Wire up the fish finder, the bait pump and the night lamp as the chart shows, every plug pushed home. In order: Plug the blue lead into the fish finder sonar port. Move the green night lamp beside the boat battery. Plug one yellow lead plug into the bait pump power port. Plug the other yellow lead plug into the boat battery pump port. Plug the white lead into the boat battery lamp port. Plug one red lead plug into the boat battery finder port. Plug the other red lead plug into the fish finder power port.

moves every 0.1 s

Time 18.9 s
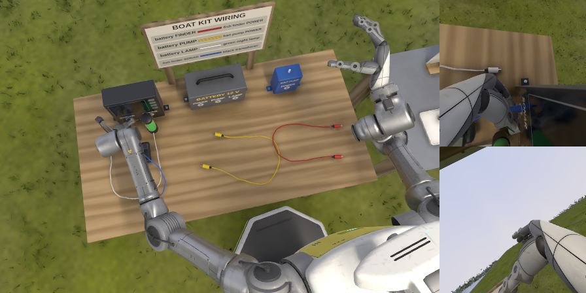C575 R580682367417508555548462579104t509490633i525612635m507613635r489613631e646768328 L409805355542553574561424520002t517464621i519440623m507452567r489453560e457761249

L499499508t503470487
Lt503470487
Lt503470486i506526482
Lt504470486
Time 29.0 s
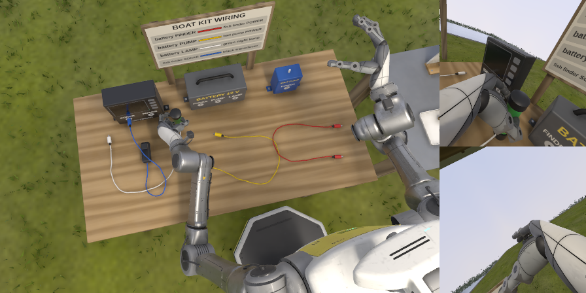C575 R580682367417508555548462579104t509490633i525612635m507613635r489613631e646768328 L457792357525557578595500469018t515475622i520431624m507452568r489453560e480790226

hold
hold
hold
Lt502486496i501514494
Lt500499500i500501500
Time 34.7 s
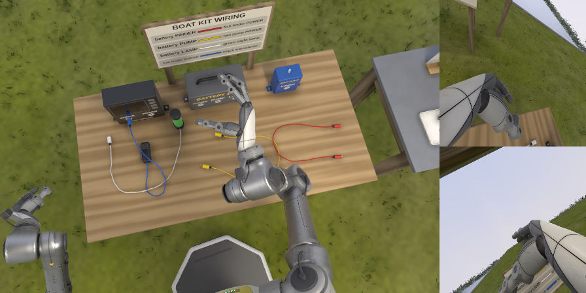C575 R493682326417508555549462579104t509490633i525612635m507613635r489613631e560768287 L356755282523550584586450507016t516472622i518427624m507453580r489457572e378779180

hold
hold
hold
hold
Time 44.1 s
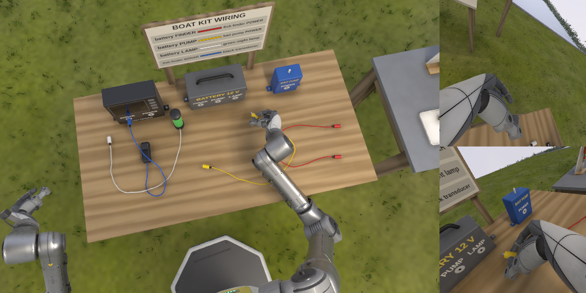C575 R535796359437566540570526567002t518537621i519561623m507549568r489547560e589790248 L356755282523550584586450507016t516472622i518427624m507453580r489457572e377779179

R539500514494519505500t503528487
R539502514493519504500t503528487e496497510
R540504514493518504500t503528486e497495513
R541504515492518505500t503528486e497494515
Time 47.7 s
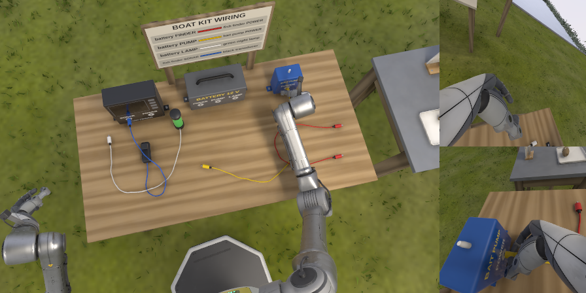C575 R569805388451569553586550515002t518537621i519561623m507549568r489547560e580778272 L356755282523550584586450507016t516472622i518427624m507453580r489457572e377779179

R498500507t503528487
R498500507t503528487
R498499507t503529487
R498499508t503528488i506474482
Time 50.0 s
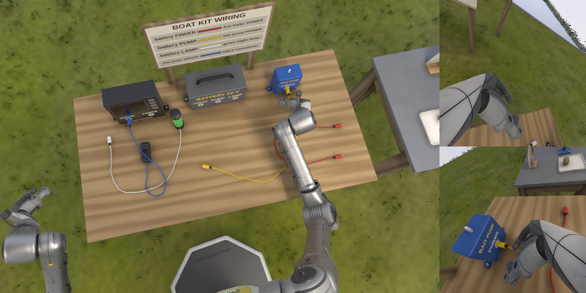C575 R564796374448565555585543529016t516528622i517574624m507547580r489544570e586786258 L356755282523550584586450507016t516472622i518427624m507453580r489457572e377779179

R461498457512485497500
R461499458511483497500
R461499458510482497500e507512462
R461499458509482497500r500500501e509509465
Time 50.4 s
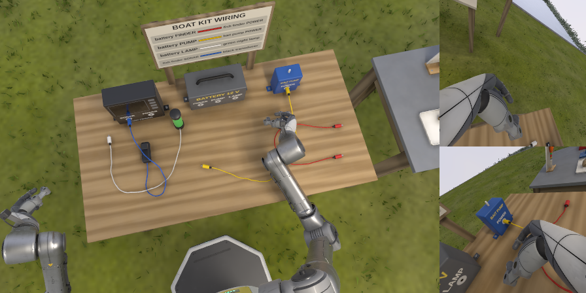C575 R549795358441560553579533551016t516528622i517574624m507547580r489544571e589793240 L356755282523550584586450507016t516472622i518427624m507453580r489457572e377779179

R461499458508482497500e510506469
R461499458507481497500e510503472
R462499458507480496500e511501476
R462499459506480496500e511499480
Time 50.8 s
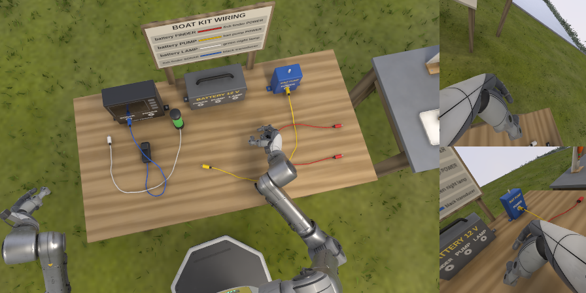C575 R531795338431559542563520575016t516528622i517574624m507547580r489544572e593794228 L356755282523550584586450507016t516472622i518427624m507453580r489457572e377779179

R462499460505480495500e511498486
R463498461505481494500e511496492
R464499462505481493500
R464499463505481492500
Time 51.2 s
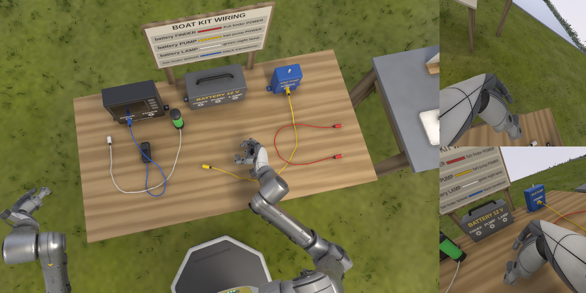C575 R515795321427563527542509591016t516528622i517574624m507547580r489544572e596794224 L356755282523550584586450507016t516472622i518427624m507453580r489457572e377779179

R462503465504482491500
R463508469503484491500e496500509
R469514481502489493500e492502510
R479517492500495495500
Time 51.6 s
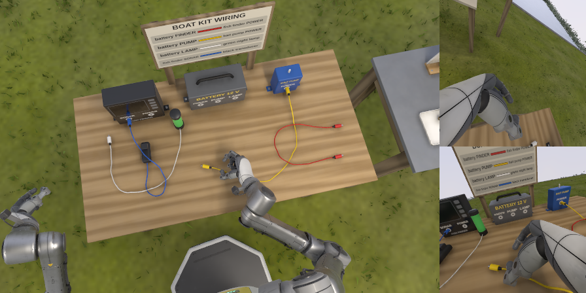C575 R500798309432571516522500597016t516528622i517574624m507547580r489544572e595794225 L356755282523550584586450507016t516472622i518427624m507453580r489457572e377779179

R489512498
R496504499500499499500
hold
hold
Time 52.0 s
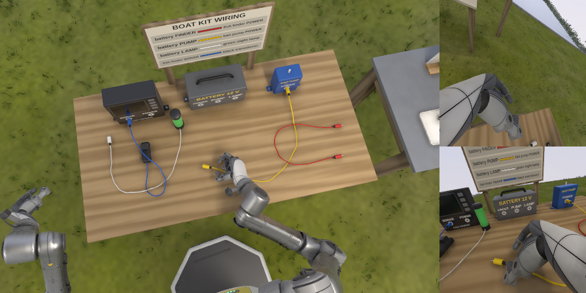C575 R497802309433573514521500598016t516528622i517574624m507547580r489544572e592795226 L356755282523550584586450507016t516472622i518427624m507453580r489457572e377779179

hold
hold
R493505502499500499500
R485511504499500498500
R481515505499500497500
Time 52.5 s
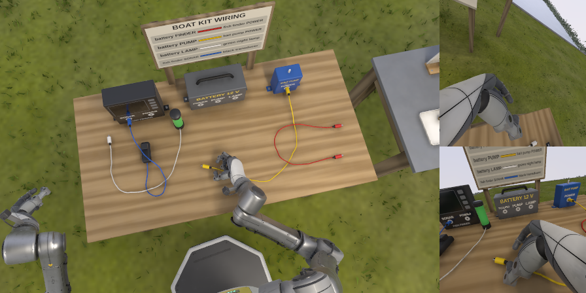C575 R494804310434574513521501598016t516528622i517574624m507547580r489544572e589796228 L356755282523550584586450507016t516472622i518427624m507453580r489457572e377779179

R481517504500500497500
R486517503500500498500
R490515501e490503502
R494512500e494501501
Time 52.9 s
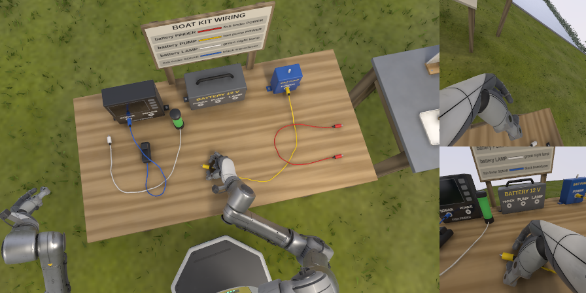C575 R487812311437576513521500598016t516528622i517574624m507547580r489544572e583798229 L355755282523550584586450507016t516472622i518427624m507453580r489457572e377779179

R497509500500501500500e495501500
R499505500e497501500
Re499501500
Rt500503500i500497500
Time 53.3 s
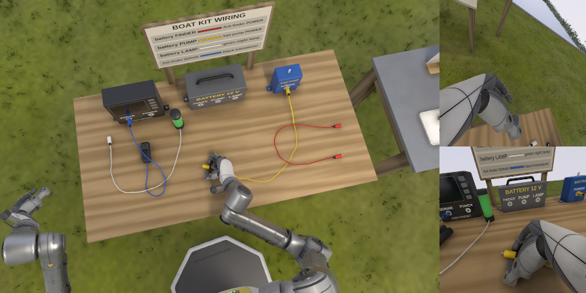C575 R486813311437576514521500598015t516529622i517574623m507547580r489544572e582798229 L356755282523550584586450507016t516472622i518427624m507453580r489457572e377779179

Rt501504501i501496501
Ri501496501
Rt500504501i500496501
Rt501504501i500495500
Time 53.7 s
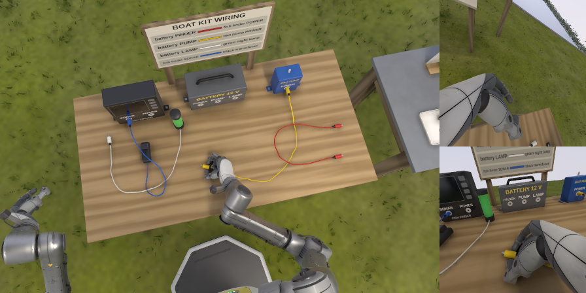C575 R486813311437576513521500598010t517532622i518569624m507547580r489544572e581798229 L356755282523550584586450507016t516472622i518427624m507453580r489457572e377779179

Rt501504500i500495500
Rt501504500i501495500
Rt501504500i501495500
Ri500498500
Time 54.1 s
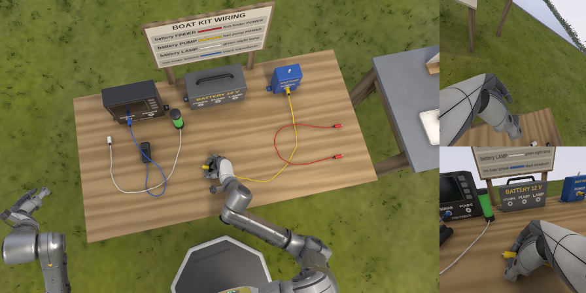C575 R486814311437576513521500598004t517535622i519564624m507547580r489544572e581799229 L356755282523550584586450507016t516472622i518427624m507453580r489457572e377779179

R502503500t501510497i502489495m500500499r500500498
Rt502522491i504479487m500500497r500500497
Rt504530485i506472480m500500496r500500497
Rt503530486r500500497
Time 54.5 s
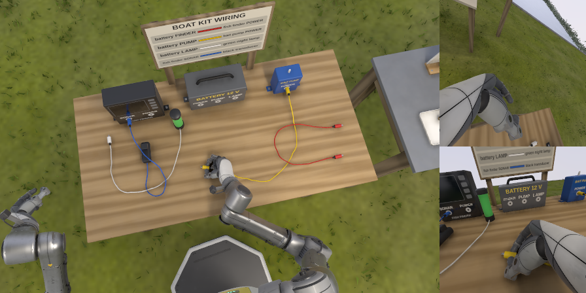C575 R486814311437576513521501598001t518537621i519561623m507547578r489544569e581799229 L355755282523550584586450507016t516472622i518427624m507453580r489457572e377779179

Rt503529487i506474482m500500497r500500497
Rt503529487m500500497r500500497
Rt503529487m500500497r500501497
Rt503529487m500500497r500501497
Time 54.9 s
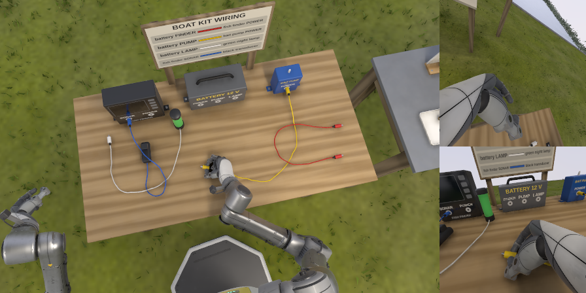C575 R486814311437576513521501598000t518537621i519561622m507547574r489544565e581799229 L356755282523550584586450507016t516472622i518427624m507453580r489457572e377779179

R502496501t503529487m500500497r500501497
R502486501t503529487m500500497r500501497
R504475505499504501500t503527488i506475484m500500497
R506469512497509504500t502522491i504480488m500500497r500501498
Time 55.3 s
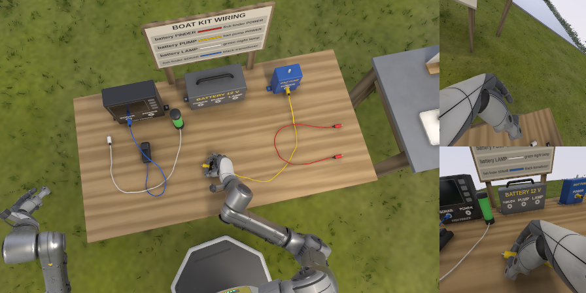C575 R486809312437576514524501597000t518538621i519561623m507547570r489546561e580799231 L356755283523550584586450507016t516472622i518427624m507453580r489457572e377779180

R507471517495514505500t501516494i503485492m500501497r500501498
R508479521495516506500t501517494i503483491e476503511
R508485522495517506500t502521492i504481489m500502499e475502510
R509489522495518506500t502520492e473502509
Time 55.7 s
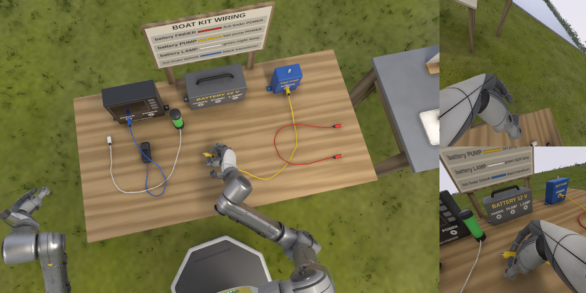C575 R489799321434572523543511589001t518537622i521562623m507548567r489547559e571800235 L355755282523550584586450507016t516472622i518427624m507453580r489457572e377779179

R508491522495518505500t502521491e471501509
R508494522495518505500t503524489i505478486m500500501r500500501e474499512
R508496523494518505500t503526488i506476484e484495521
R509498523494518505500t503529486i506473482e489493525
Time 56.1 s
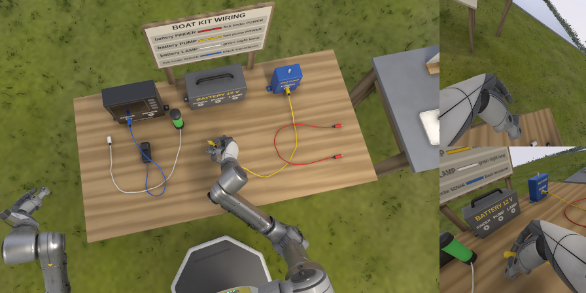C575 R492797332436569534563523574002t518538621i519561623m507549567r489547560e562799240 L355755282523550584586450507016t516472622i518427624m507453580r489457572e377779179

R509499524494518505500t503529486e493491527
R508500524494518505500t503529486e488492524
R508501524494517504500t503529486e487491523
R508502523494517504500t503529486e490490524
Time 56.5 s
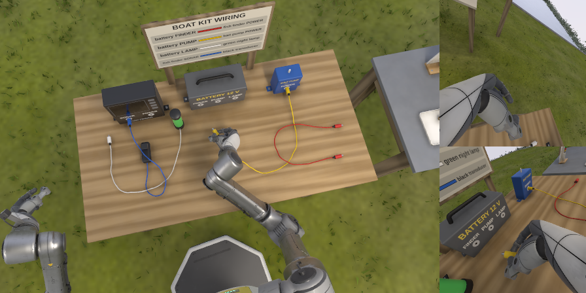C575 R496797343441568543578534553001t518538621i519561623m507549568r489547560e557796250 L356755282523550584586450507016t516472622i518427624m507453580r489457572e377779179

R509504524493517505500t503529486e487490522
R510506525492517505500t503529486e484490521
R508509528492516506500t503529486e489486525
R507511532493515506500t503529486e490484527
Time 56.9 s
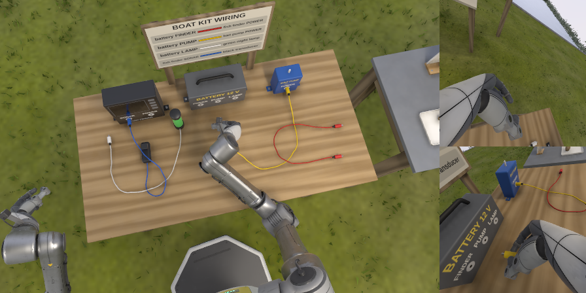C575 R499799352446569549584543531001t518538621i519561623m507549568r489547560e553791259 L356755282523550584586450507016t516472622i518427624m507453580r489457572e377779179

R505511532495512504500t503529486e487486523
R501510527497507502500t503529486e487488518
R499507518t503529486
R500502508t503529486
